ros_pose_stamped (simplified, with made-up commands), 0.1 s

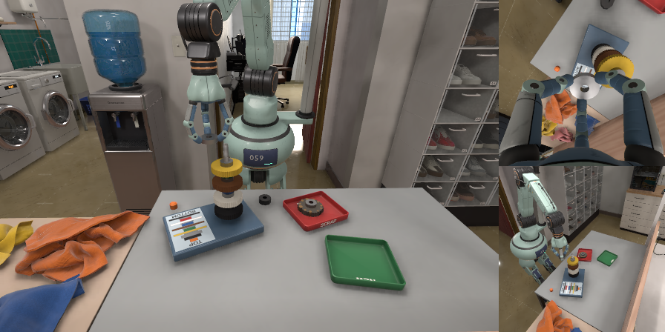R 422 -157 246, 1 0 -100, 96 27 1, 40, tips 0 -22 146, 26 15 146, -27 16 146. Base. Camera 1043 -61 480, -89 1 -46, 1 100 0
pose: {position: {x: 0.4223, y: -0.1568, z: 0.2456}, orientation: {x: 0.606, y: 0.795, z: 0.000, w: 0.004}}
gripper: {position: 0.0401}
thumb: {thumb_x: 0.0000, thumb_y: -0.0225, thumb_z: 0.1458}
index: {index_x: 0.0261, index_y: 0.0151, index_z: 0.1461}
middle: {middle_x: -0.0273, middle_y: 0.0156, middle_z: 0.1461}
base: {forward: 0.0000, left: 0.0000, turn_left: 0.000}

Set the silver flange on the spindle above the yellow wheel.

pose: {position: {x: 0.4519, y: -0.1313, z: 0.2750}, orientation: {x: 0.597, y: 0.802, z: 0.004, w: 0.001}}
gripper: {position: 0.0251}
thumb: {thumb_x: 0.0000, thumb_y: -0.0088, thumb_z: 0.1395}
index: {index_x: 0.0063, index_y: 0.0041, index_z: 0.1373}
middle: {middle_x: -0.0066, middle_y: 0.0039, middle_z: 0.1364}
base: {forward: -0.0001, left: -0.0001, turn_left: 0.000}
